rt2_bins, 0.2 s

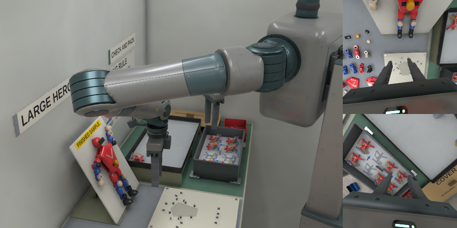R 468 -248 139, 0 0 -100, 82 -57 0, 57. L 394 258 151, 0 0 -100, 47 -89 0, 54. Base. Camera -278 1175 907, 51 -75 -41, -82 -57 2

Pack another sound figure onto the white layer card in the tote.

0 169 129 130 128 129 170 141 128 128 128 128 128 128 147 128 128 128
